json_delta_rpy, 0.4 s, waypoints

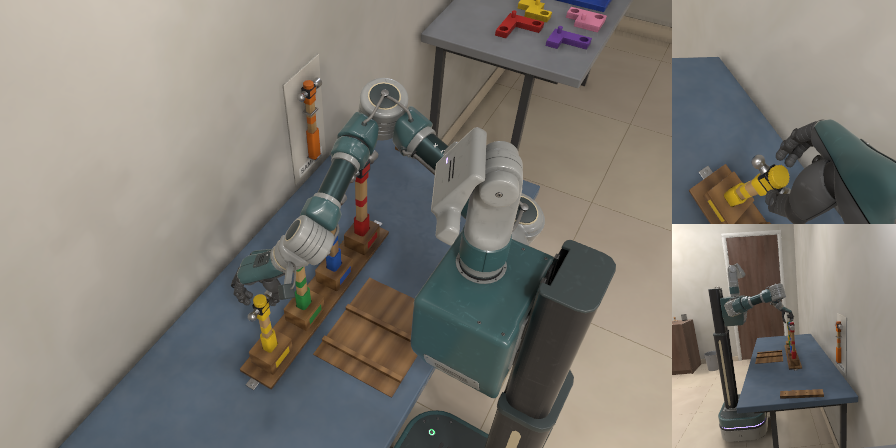R 451 125 243, 5 1 -100, 92 39 5, 36, tips 15 21 124, 23 72 125, 6 72 125, -10 40 66, -22 39 59. Base. Camera -132 639 1304, 40 -54 -74, -83 -55 -4

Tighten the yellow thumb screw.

{"arm": {"position": {"x": 1.2, "y": -0.5, "z": -0.2}, "rotation": {"roll": -0.4, "pitch": 0.1, "yaw": 37.2}, "thumb": {"thumb_x": 0.1, "thumb_y": -0.6, "thumb_z": 0.0}, "ring": {"ring_x": -0.1, "ring_y": 0.7, "ring_z": -0.5}, "little": {"little_x": 0.3, "little_y": 0.7, "little_z": -0.3}}, "base": {"forward": -0.1, "left": -0.1, "turn_left": 0.0}}
